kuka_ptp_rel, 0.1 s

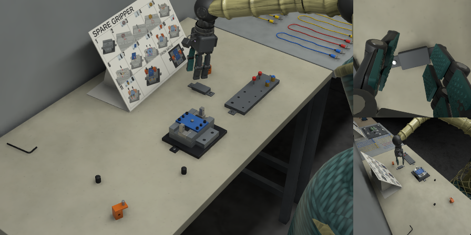R joints 121 47 38 76 -56 -66 -52, 867 -488 104, 6 11 -99, 89 -45 1, 44. Torso joints 612. Base. Camera -110 747 1164, 51 -59 -63, -75 -66 0

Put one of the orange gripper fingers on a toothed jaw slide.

PTP_REL {A1 -2.08, A2 -0.97, A3 0.48, A4 -4.93, A5 0.52, A6 -1.96, A7 -5.07}
